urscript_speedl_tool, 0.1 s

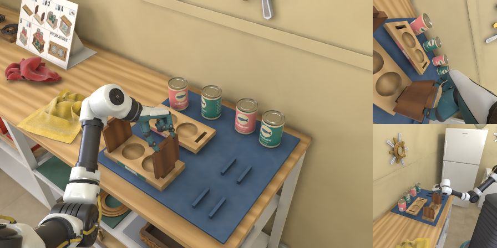R -87 719 718, 37 88 -29, 61 1 79, 38, tips 15 9 125, 15 79 125, 6 45 63, -10 43 56, -22 41 51. Base. Camera 894, -2 68 74, 100 3 0

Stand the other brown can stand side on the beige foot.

speedl(in_tool([0.005, -0.001, 0.013, 0.00, 0.00, 0.00]), a=5)
rq_move(195)
set_thumb([0.000, 0.000, 0.000])
set_index([0.000, 0.000, 0.000])
set_middle([0.000, 0.000, 0.000])
set_ring([0.000, 0.000, 0.000])
set_little([0.000, 0.000, 0.000])
set_base([0.000, 0.000, 0.00])
